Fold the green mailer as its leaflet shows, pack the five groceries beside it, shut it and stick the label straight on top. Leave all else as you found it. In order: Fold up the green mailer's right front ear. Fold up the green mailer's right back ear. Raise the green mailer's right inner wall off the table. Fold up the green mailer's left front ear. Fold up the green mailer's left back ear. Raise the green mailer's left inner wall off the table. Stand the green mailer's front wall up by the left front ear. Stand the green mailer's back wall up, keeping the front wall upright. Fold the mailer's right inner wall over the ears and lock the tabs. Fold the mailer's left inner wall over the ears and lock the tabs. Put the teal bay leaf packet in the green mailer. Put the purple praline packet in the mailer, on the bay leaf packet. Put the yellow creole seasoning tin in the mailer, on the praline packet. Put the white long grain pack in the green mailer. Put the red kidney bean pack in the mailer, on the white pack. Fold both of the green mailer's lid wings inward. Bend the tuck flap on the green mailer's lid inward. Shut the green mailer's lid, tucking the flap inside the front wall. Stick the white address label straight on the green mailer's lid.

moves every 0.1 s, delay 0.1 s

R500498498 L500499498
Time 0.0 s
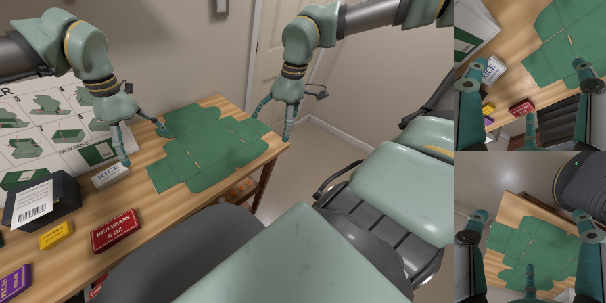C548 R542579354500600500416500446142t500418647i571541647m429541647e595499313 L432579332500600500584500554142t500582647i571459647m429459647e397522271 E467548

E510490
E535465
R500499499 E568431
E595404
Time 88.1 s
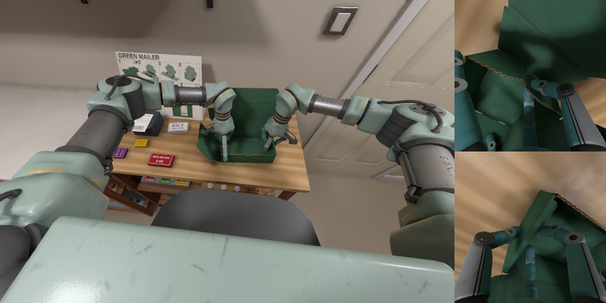C557 R546640352495600500400495502036t500474647i523513647m477513647e600565307 L495641356500600495409502541066t500510645i594447631m498496641e432564332 E506556

Rt500501499
R501500499t500502499
Rt500502499
Rt500502499i500499500
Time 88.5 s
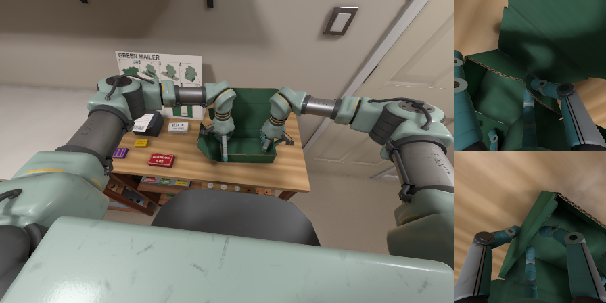C557 R546642352500600500400500502037t500473647i523513647m477513647e598565309 L495641356500600495409502541066t500510645i594447631m498495641e432564332 E506556

hold
R501499499500500503500i494496500m507496500
R503498499500500509500t500501500i490494500m511494500
R505498499500500514500t500504499i496497498m505497498
R507497499500500517500t500515494i485491491m515491490
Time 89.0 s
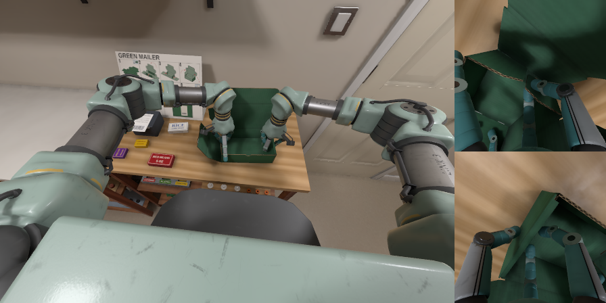C557 R546642352496600500400496502032t500474647i519512647m481512648e600566307 L495641356500600495409502541066t500510645i594447631m498495641e432564332 E506556

R507497499500500518500t500524488i476485481m524485481
R507496499500500519500t500526486i474483479m525483479
R506496499501500519500t500527486i480484484m519484484
R506495500501500519500i485484487m516484487
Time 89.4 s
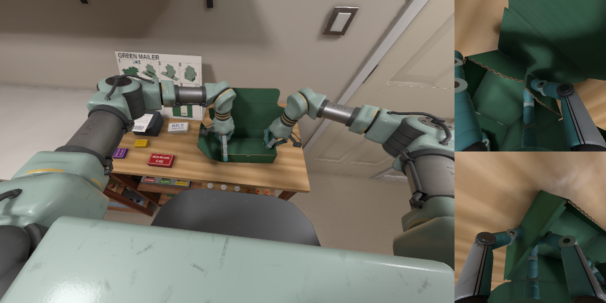C557 R547641352475597500403475502013t500479645i506509640m494509640e608570300 L495641356500600495409502541066t500510645i594447631m498496641e432564332 E506556

R505495500501500516500t500525487
Ri485482485m516481485
R501497499500500505500
Rt500523488i484480484m516480483
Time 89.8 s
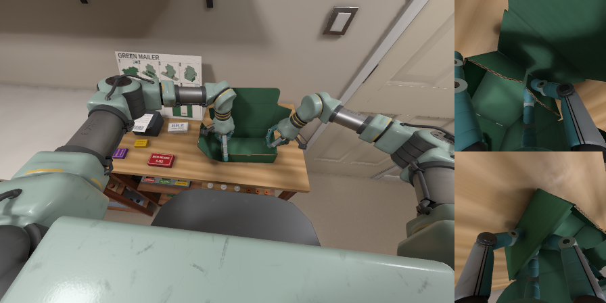C557 R549640352458591500409458501014t500481644i506511642m494511642e613574295 L495641356500600495409502541066t500510645i593446631m498496641e432564332 E506556

hold
hold
Rt500510502i485479484m516479483
Rt500512500
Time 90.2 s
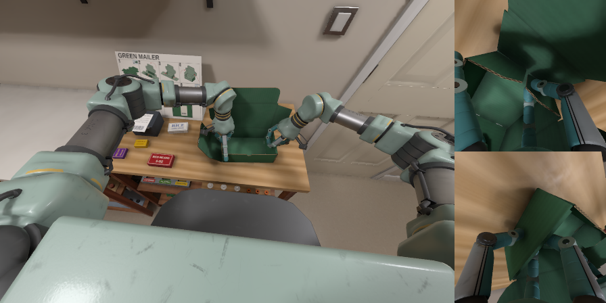C557 R549640352458591500409458502014t500480644i506511642m494511642e613575294 L495641356500600495409502541066t500510645i593446631m498496641e432564332 E506556

Rt500514498i485481484
Rt500518495m515483484
Rt500518495
Rt500517496
hold
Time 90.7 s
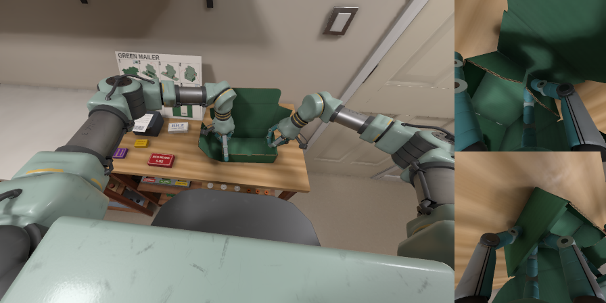C557 R549640352458591500409458502013t500477650i506508642m495508642e614574295 L495641356500600495409502541066t500510645i593445631m498496641e432564332 E506556

hold
hold
R499501499500500497500
R498502499500500491500
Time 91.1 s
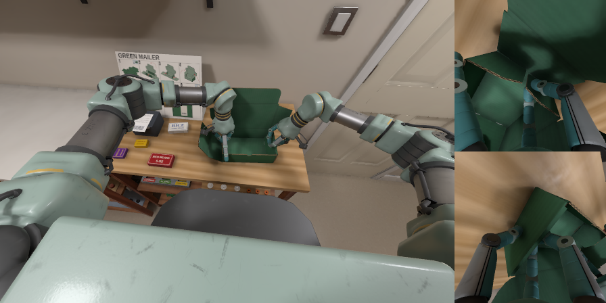C557 R549639352458591500409458502013t500477650i506508642m495508642e613574295 L495641356500600495409502540066t500510645i593445631m498496641e432564332 E506556

R497503499500500487500
R496505499500500485500
R496506499500500485500
R496507499500500484500
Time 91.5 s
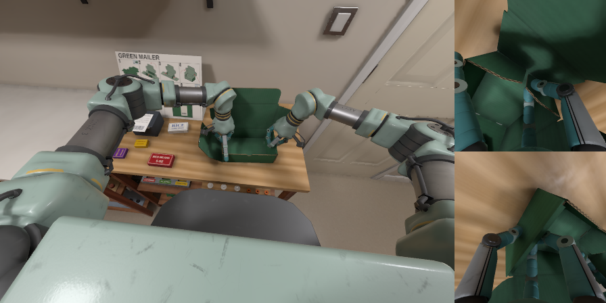C557 R548640352471596501404471502011t500477651i506507641m495507641e610571299 L495641357500600495409502541066t500510645i593445631m498496641e432564332 E506556

R496510499499500482500t500516496
R497512499499500481500t500515497
R499513499499500485500t500515497
R501514498500500491500t500515498
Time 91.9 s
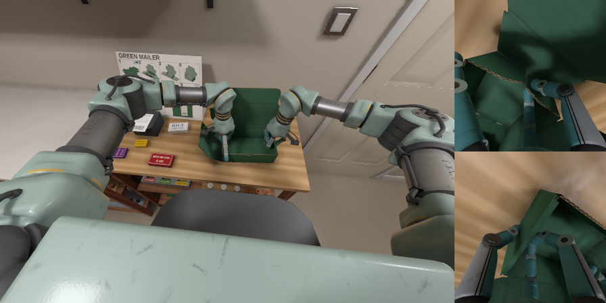C557 R547640353492600500400492502010t500474652i506504639m495504639e603566306 L495641357500600496409502540066t500510645i593445631m497496641e433564332 E506556

R502513498500500496500t500514498
Rt500514498
Rt500514498
R505511498499500500500t500514498
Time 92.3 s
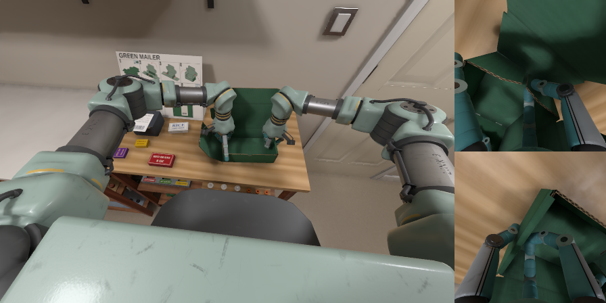C557 R547641353500600501400500502010t500471654i506502638m496502637e599565309 L495641357500600496409502540066t500510645i592445631m498496641e433564332 E506556

Rt500513498
Rt500513498
Rt500500499i501503504m499502504
Rt500491498i514510508m486510508
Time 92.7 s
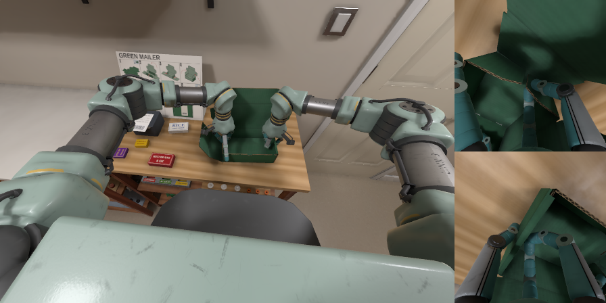C557 R547641353500600501400500502011t500471656i506501638m496501637e599565309 L495641357500600496409502540066t500510645i592445631m497496641e433564332 E506556

Ri514510508m486509508
Rt500491497i516508506m483507507
Rt500493498i517506505m481506506
Rt500496499i518505503m481504504
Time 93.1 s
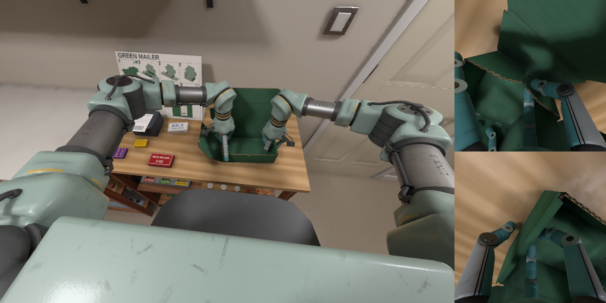C557 R547644352500600500400500502038t500462653i518512646m483512646e599566308 L495641356500600495409502540066t500510645i593445631m498496641e432564332 E506556

R499499498t500499500i516504501m484503501
Ri507501499m491500498
Ri495497497m501498497
Ri483494496
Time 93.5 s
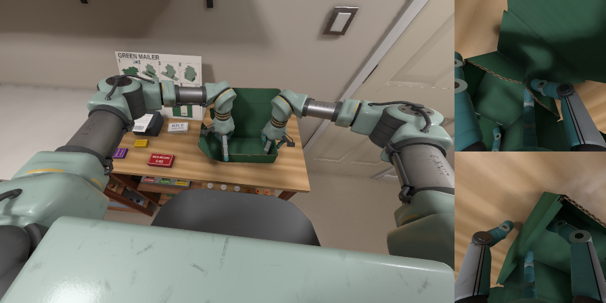C557 R547644352500600500400500502064t500459652i536517649m465517649e599566308 L495641356500600495409502540066t500510645i593445631m498496641e432564332 E506556

Ri481495495
Ri483496495m501499499
Ri486495496m500499499
Ri492494499
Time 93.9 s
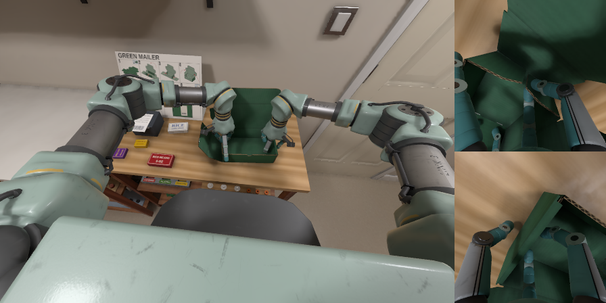C557 R547644352500600500400500502051t500459652i518514644m468515646e599566308 L495641356500600495409502540066t500510645i593445631m498496641e432564332 E506556

Rt500524495i505498504m505501501
R501498499500500502500t500527495i500495504m511498501
R503499499500500505500t500521495i502496503m511497501
R504499499500500507500t500508497i498495501m511495500
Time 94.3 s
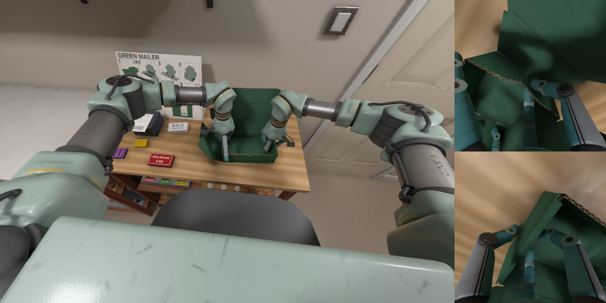C557 R547644352500600500400500502035t500476650i515513646m472515647e599566307 L495641356500600495409502540066t500510645i593445631m498496641e432564332 E506556

R504499499500500507500i497493500m512494500
R504499499500500507500t500513495i494491496m507495497
R504499499501500507500t500523490i482484488m518488489
R505499499501501507500t500531483i472478477m526482480
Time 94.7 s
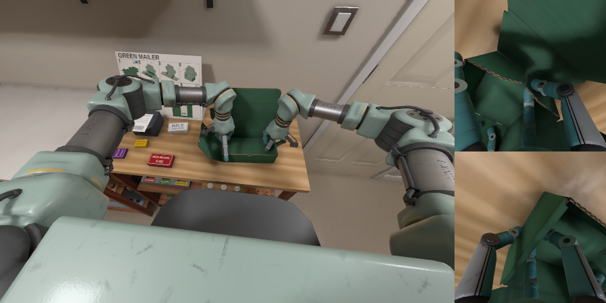C557 R548644352491600500400491502028t500478649i514514648m481514648e603568305 L495641356500600495409502540066t500510645i593445631m498496641e432564332 E506556

R504499500501500506500t500528485i475479480m522483484
R503498500500500504500t500526486i484481486m514485490
Rt500523488i489484490m509488494
R499498499t500522488
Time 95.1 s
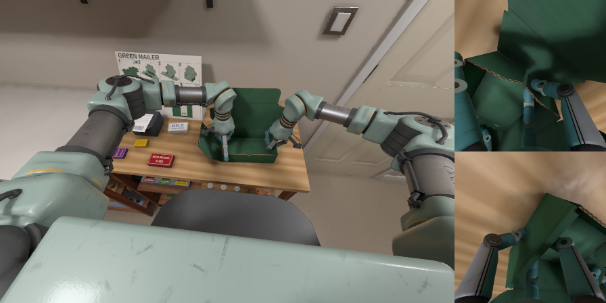C557 R550644352484599500401484502009t500485647i504509642m492509641e606570302 L495641356500600495409502541066t500510645i593446631m498496641e432564332 E506556

Rt500519490i487487490m510491493
Rt500518491i488488491m509491494
Rt500510498i489488491m508492494
Rt500519492
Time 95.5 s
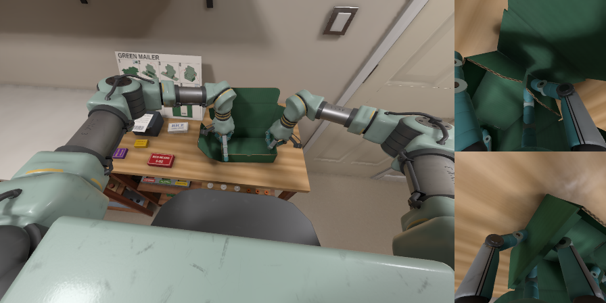C557 R550644352483599500401483502006t500487646i503508643m492508642e607570302 L495641356500600495409502541066t500510645i594446631m498496641e432564332 E506556

Rt500521490
Rt500522489
hold
Rt500520489m509491493
Ri489487490
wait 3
R498500499500500493500
R497502499500500486500
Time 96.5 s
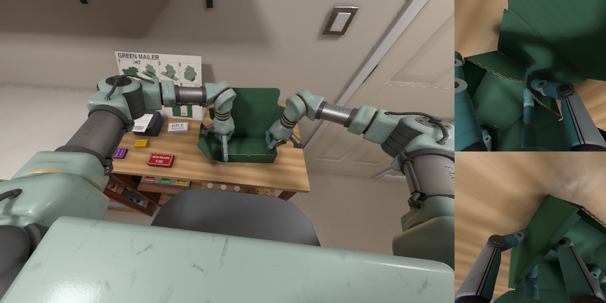C557 R550644352484599500401484502006t500488648i503509643m492509642e606570302 L495641356500600495409502541066t500510645i594446631m498496641e432564332 E506556

R496503499500500480500
R496504499500500480500
R497504499499500485500
R499505499
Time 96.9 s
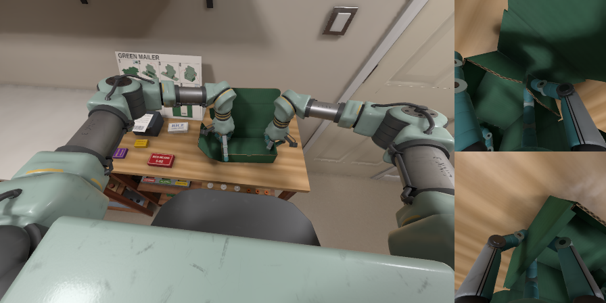C557 R550645352503600500400503502005t500488647i503508642m492508641e599566308 L495641356500600496409502541066t500510645i593446631m498496641e432564332 E506556

R500505499500501497500
hold
R500504499500500499500
hold
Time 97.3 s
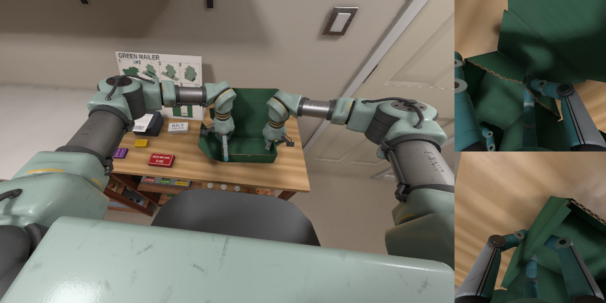C557 R550645353510599500401510503005t500488648i503508642m492508641e596565310 L495641357500600496409502541066t500510645i593445631m498496641e432564332 E506556

hold
Rt500503496i509499504m492501505
Rt500491498i513502504m485505506
Rt500491498i513502503
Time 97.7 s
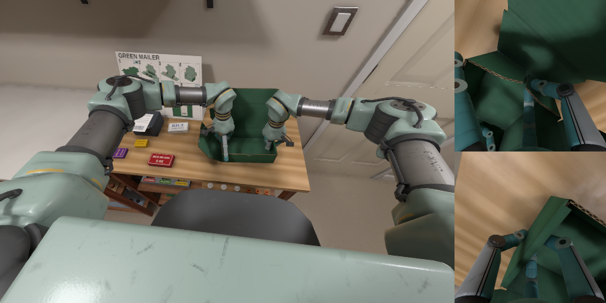C557 R550645353511599500401511502006t500488647i504508642m492508642e596565310 L495641357500600495409502541066t500510645i593446631m498496641e432564332 E506556

Rt500490497i513498501m485505503
Rt500486500i513498499m493503501
Rt500491502i513498500m498501500
Rt500496503i512502501m502500500
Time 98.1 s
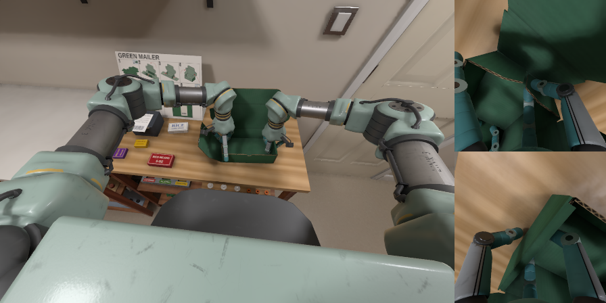C557 R550646352511599500401511502034t500475644i519508645m475514647e595565310 L495641356500600495409502541066t500510645i593446631m498495641e432564332 E506556

Ri511509502
Ri506513503
R500499499t500501500i498509502
Rt500502500i493500500
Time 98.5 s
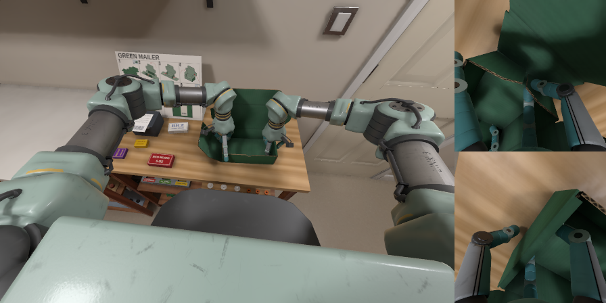C557 R550646352511599500401511502045t500471647i532516647m476514647e595565310 L495641356500600495409502541065t500510645i593446631m498495641e432564332 E506556

Ri492495499
Ri494494499
hold
hold
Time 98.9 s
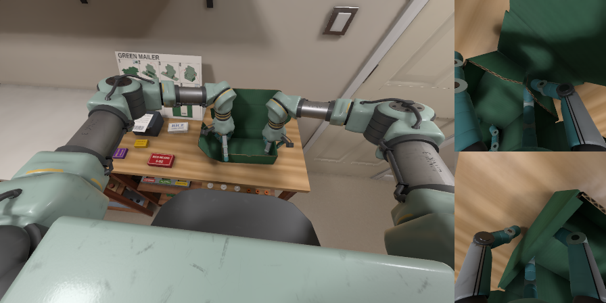C557 R550646352511599500401511502040t500473647i525515647m477513647e596566310 L495641356500600495409502541065t500510645i593446631m498495641e432564332 E506556

hold
R500499498
hold
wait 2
R499475495500502506500t500501500i499499500m501499500
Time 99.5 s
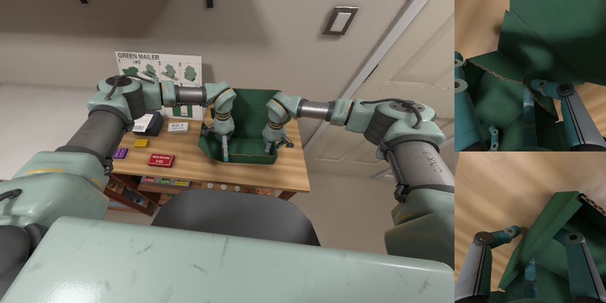C557 R550646352511599500401511502038t500473647i523513647m477513647e596566310 L495641356500600495409502541065t500510645i593446631m498495641e432564332 E506556

R498454493500503511500t500505498i494497498m506496498
R499442494501503510500t500503500i498499500m502499500e522471491
R500451496t500505499i495497498m506497498e513472495
R506469497t500500501i501500501m499501501
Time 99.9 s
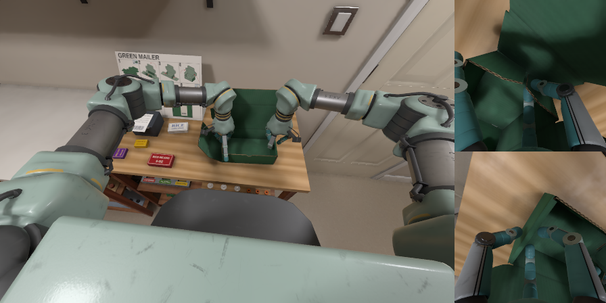C557 R549632350501600500400501505031t500476646i520512646m480511646e602560307 L495641356500600495409502541065t500510645i593446632m498495641e432564332 E506556

R512488498t500499500m499501500
R511503499i502501501
R506511499
R502517499
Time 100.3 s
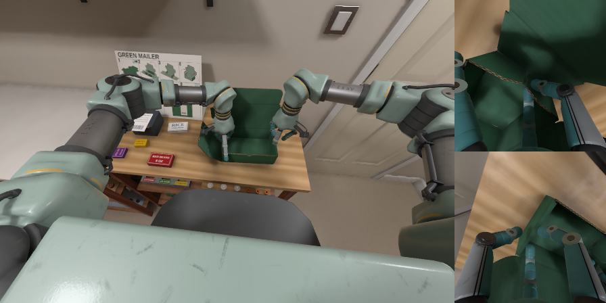C557 R553627350500600500400500505031t500476646i520511647m480512646e605554305 L495640356500600495409502541065t500510645i593446632m498495641e432564332 E506556

R501517499
R500514498
R501513498m499501501
Ri500502502
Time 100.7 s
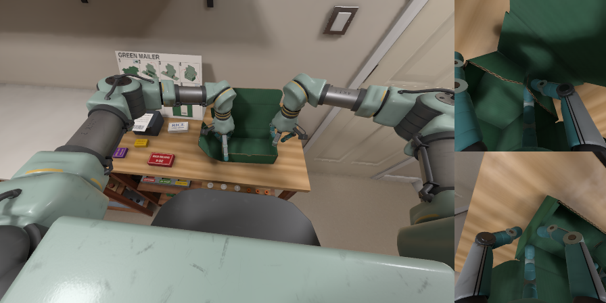C557 R553630351500600501400500505031t500476646i521510645m479510645e606557306 L495641357500600496409502541065t500510645i592446632m498496641e433564332 E506556

Ri500503502m500502502
Ri500504503m499503503
Lt500507500i500500501m492495503
Ri500505503 Lt500510498m493496500
Ri500505503m499504503 Lt500509497m493496499
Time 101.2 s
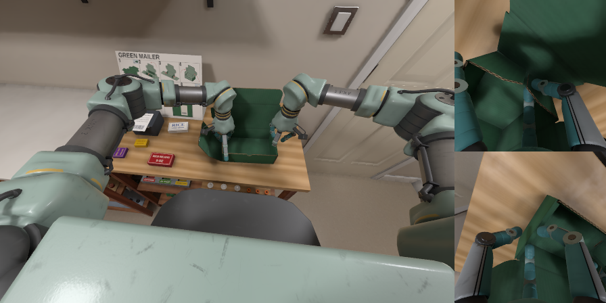C557 R553630351499600501400499505031t500476646i521510645m480510645e606557306 L495641357500600496409502541070t500513644i594445631m495494642e433564333 E506556

Ri500506503m498504503 Lt500508500m493496499
Lt500502502i498501502m490494502
Ri500506503m498505503 Lt500499502
Ri500506503
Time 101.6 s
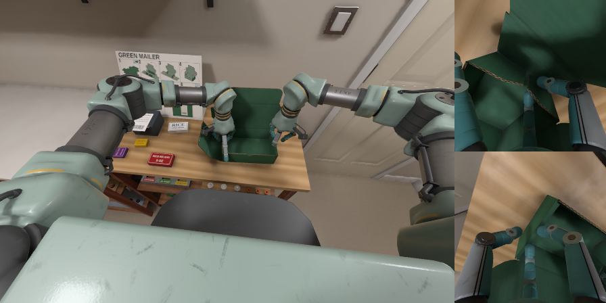C557 R553630351500600501400499505031t500476646i521510646m480511646e606557306 L495641357500600496409502541084t500521644i595444630m486489642e433564333 E506556

Ri500507503m497505503
Ri500507503
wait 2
Ri500507503m496505503 L499494498
L499485495501499500500
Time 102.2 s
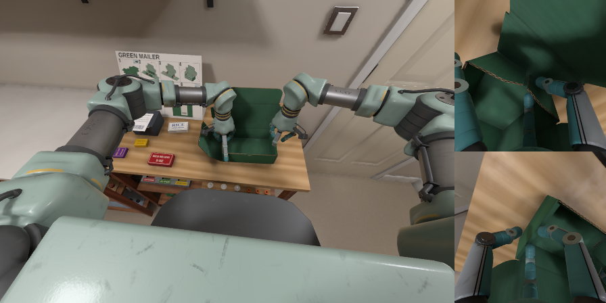C557 R553630351500600501400499505031t500476646i521511646m480512646e606557306 L495641357500600496409502541085t500519644i595444630m482487643e433564333 E506556

L498468492503494500500
L496457491504488500500t500501501m499501502
Ri500507503 L497464493503489500500t500502501
Ri500508503m495505503 L498481497t500503501m499502502
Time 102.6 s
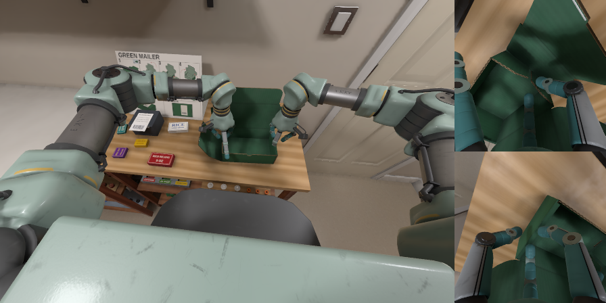C557 R553630351499600501400499505031t500476646i521511646m480512646e606557306 L494630354500600500406501533084t500520645i593445632m481487644e429559333 E506556

Lt500502501
Ri501508503 Lm499501501
Lt500501501
hold
